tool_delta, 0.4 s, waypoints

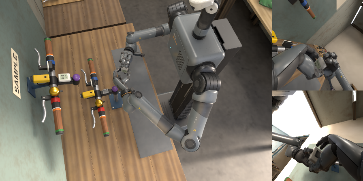R -31 1052 611, -24 15 -96, -4 -99 -15, 71, tips 17 3 124, 28 90 125, 6 90 125, -13 40 65. L -37 1051 599, 30 11 95, 95 -4 -30, 34, tips 16 -19 123, 26 -70 125, 6 -70 125, -14 -43 56. Base. Camera 2210, 3 91 41, 100 -3 0

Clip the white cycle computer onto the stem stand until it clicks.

R500500491500500500499t500501500i500500500m500501500r500500500 L500500500500500500485t503474494i499513497m500514495r500500500 B500500500
